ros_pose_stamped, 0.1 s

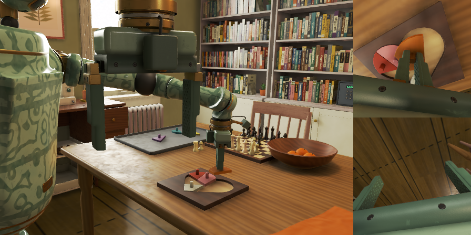R 444 -367 328, 0 -1 -100, 87 50 -1, 110. L 626 210 75, 0 0 -100, -1 -100 0, 10. Base. Camera 476 -729 420, 1 98 -20, 100 -1 1
right_pose: {position: {x: 0.4440, y: -0.3671, z: 0.3282}, orientation: {x: 0.499, y: 0.866, z: -0.004, w: 0.000}}
right_gripper: {position: 0.1100}
left_pose: {position: {x: 0.6264, y: 0.2101, z: 0.0748}, orientation: {x: 1.000, y: -0.003, z: -0.001, w: 0.001}}
left_gripper: {position: 0.0100}
base: {forward: 0.0000, left: 0.0000, turn_left: 0.000}

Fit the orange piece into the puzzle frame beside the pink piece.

right_pose: {position: {x: 0.4436, y: -0.3665, z: 0.3286}, orientation: {x: 0.499, y: 0.866, z: -0.004, w: 0.000}}
left_pose: {position: {x: 0.6292, y: 0.2062, z: 0.0706}, orientation: {x: 1.000, y: -0.010, z: 0.001, w: 0.002}}
left_gripper: {position: 0.0004}
base: {forward: -0.0002, left: 0.0000, turn_left: 0.000}
